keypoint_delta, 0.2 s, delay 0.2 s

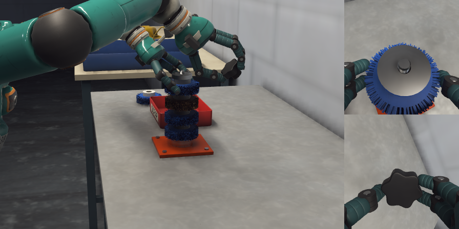R 129 219 1073, 72 68 16, 69 -67 -26, 38, tips 0 -28 145, 12 27 146, -12 25 146. L 23 292 1231, 69 70 -21, -29 0 -96, 83, tips 0 52 146, 12 -48 146, -12 -49 146. Base. Camera 464, 0 29 96, 100 0 0

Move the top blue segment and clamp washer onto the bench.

R500500500510490496490510504t500513496i500488497m500494499 L499453500505500514496500484t500482499i500516499m500517499
